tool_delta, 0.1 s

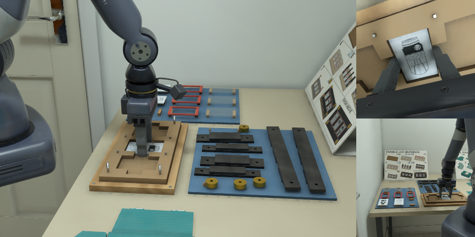R -82 457 909, -1 100 0, -11 0 -99, 55. Base. Camera 480, -1 40 92, 100 2 0

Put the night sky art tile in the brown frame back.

R500500500500500500515 B500500500
